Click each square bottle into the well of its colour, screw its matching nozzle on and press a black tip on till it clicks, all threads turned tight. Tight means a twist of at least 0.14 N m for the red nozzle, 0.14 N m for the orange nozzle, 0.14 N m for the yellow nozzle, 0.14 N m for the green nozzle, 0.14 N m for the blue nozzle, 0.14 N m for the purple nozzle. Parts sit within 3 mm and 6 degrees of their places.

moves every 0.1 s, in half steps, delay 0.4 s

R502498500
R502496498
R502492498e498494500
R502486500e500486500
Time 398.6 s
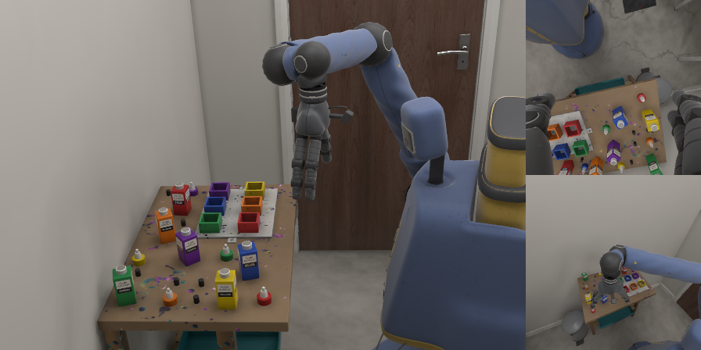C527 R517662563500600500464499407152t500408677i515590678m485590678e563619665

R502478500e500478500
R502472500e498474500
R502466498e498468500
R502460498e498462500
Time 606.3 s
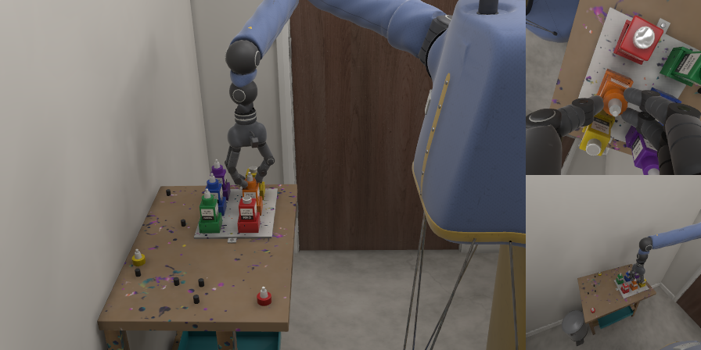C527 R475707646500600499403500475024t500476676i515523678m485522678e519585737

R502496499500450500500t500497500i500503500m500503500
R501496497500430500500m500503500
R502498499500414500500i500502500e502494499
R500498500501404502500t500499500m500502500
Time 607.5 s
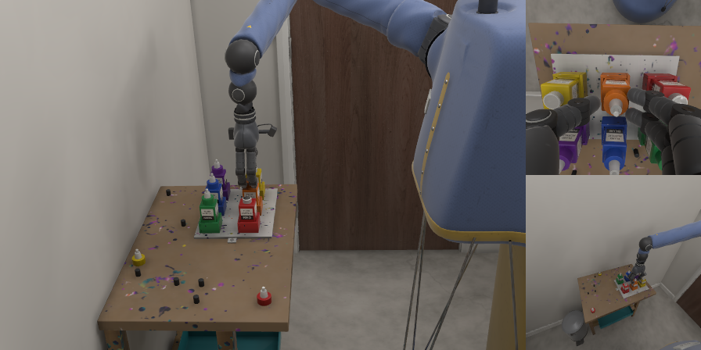C527 R475707646500600500496500400035t500471676i515528678m485528678e519581736

R501496496500402500500
R503498495500404500500e499492496
R501498496500404500500
R501496496501404502500e501488496
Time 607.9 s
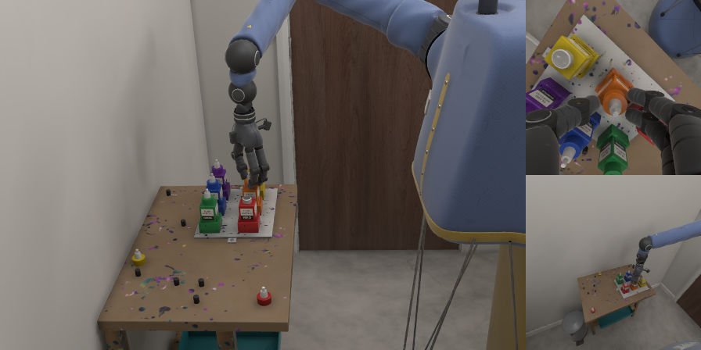C527 R474707646500600500569500427035t500471676i515528678m485528678e518577734

R503496497501404502500
R503496497500404500500
R503498497500404500500e501492496
R503498495500404500500
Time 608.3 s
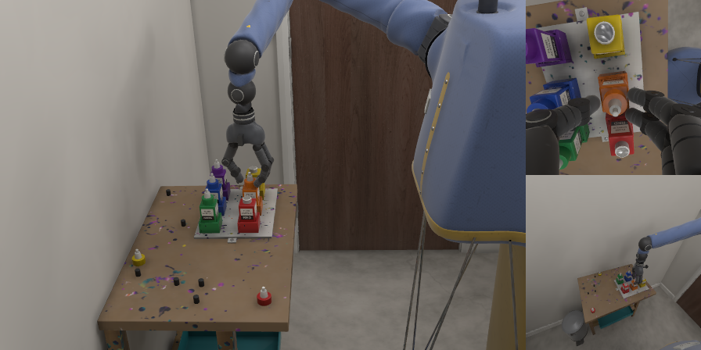C527 R474707646500600500599500490035t500471676i515528678m485528678e518575733

R503496495500404500500e501488496
R503498497500404500500
R503498497500404500500e501490497
R505498496500404500500
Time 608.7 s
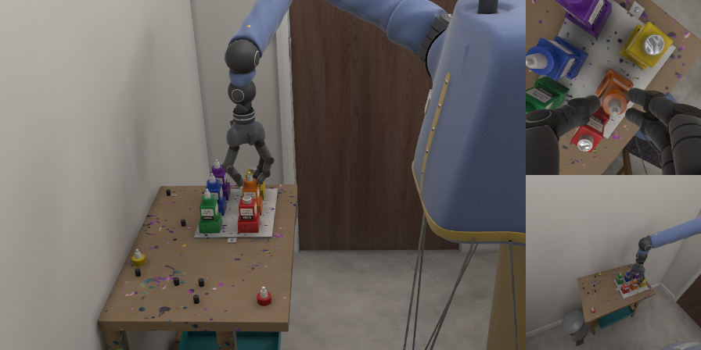C527 R474707646500600500583500556035t500471676i515528678m485528678e518572731

R506496498500404500500
R504496499500408500500e506524517
R504496499500420500500
R504500499500452500500
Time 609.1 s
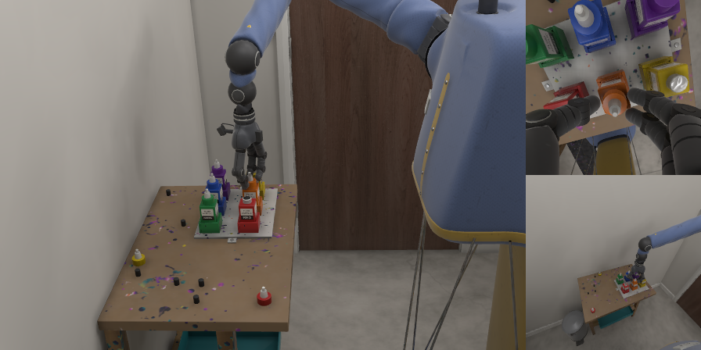C527 R474707645500600500535500594035t500471676i515528678m485528678e517570730

hold
R501498496500498500500
R501496497
hold
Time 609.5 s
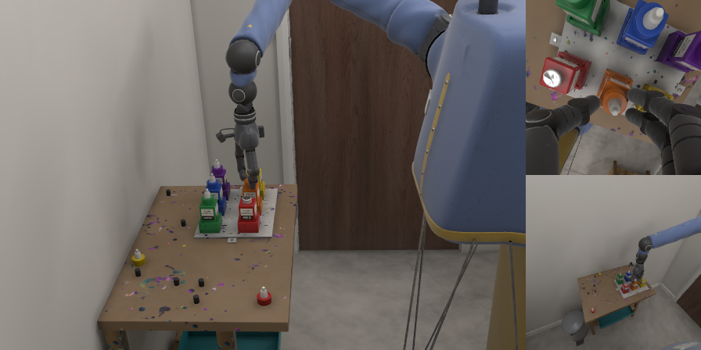C527 R475707645500600500471500596035t500471676i515528678m485528678e518572731

Rt500504500i500495500m500496500
Rt500505500m500495500
Ri500495500m500495500
Rt500501500i500495500m500495500
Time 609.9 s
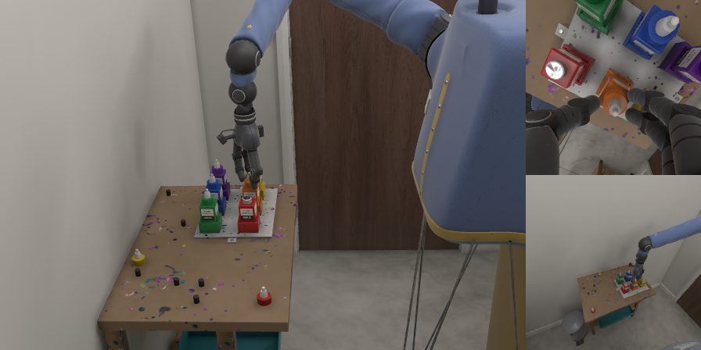C527 R475707645500600500463500593035t500471676i515528678m485528678e518572731

Rt500503499i500497499m500498499
Rt500509497i500493498m500494498
Rt500515495i500489496m500490496
Rt500517494i500487495m500488496
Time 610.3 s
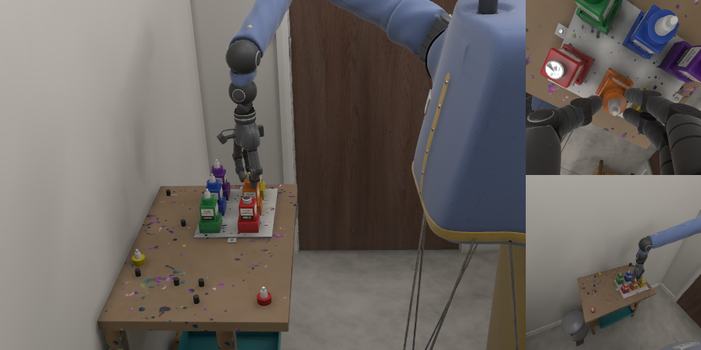C527 R475707645500600500463500593027t500474677i515524679m485523678e518572731

R501498497500504500500
R501500497500526500500
R501504497501552502500i500487496
R501506497501576502500
R500508500500592500500e497522505
R500508500500598500500e501518508
